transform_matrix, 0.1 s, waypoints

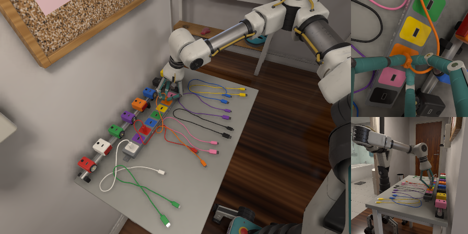R 629 -303 48, 28 7 -96, 96 -7 27, 0, tips 0 -12 195, 4 2 200, -1 2 200. Base. Camera 277 201 681, 32 -53 -79, -88 -47 -4
matrix: 0.050 0.960 0.276 0.629 0.995 -0.072 0.069 -0.303 0.086 0.271 -0.959 0.048; gripper: 0.000; thumb: 0.000 -0.012 0.195; index: 0.004 0.002 0.200; middle: -0.001 0.002 0.200
base: 0.000 0.000 0.000

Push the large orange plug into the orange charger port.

matrix: 0.054 0.962 0.267 0.630 0.995 -0.076 0.071 -0.302 0.089 0.262 -0.961 0.048; gripper: 0.013; thumb: 0.000 -0.005 0.194; index: -0.007 -0.004 0.190; middle: 0.008 -0.004 0.190
